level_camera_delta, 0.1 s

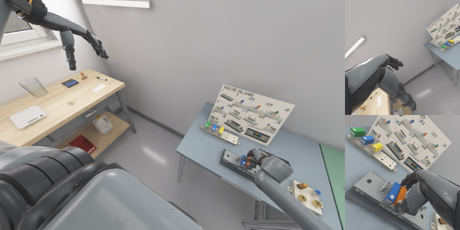R 423 638 239, -1 100 -1, 53 1 85, 49, tips 16 14 124, 27 80 125, 6 80 124, -13 42 57. L -295 167 420, 0 100 0, -51 0 -86, 96, tips 17 13 122, 29 -106 123, 6 -107 125, -18 -107 121. Base. Camera 719, 0 73 68, 100 0 0

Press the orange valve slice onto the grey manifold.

R500500499500500500485t504539489i498479496m500479494r500499500 L500500500
